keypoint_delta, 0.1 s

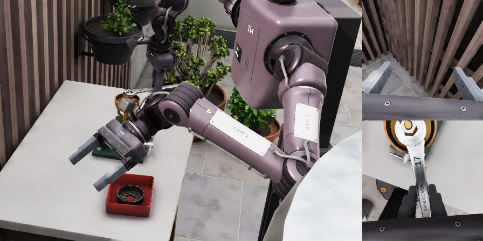R 4 823 1570, -1 100 1, -35 -1 94, 18. L -130 747 1010, -71 47 -53, -60 0 80, 98. Base. Camera 1839, 5 51 86, 100 -9 0

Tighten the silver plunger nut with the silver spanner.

R505500485491499512510500480 L500500499500500500500501500 B500500500
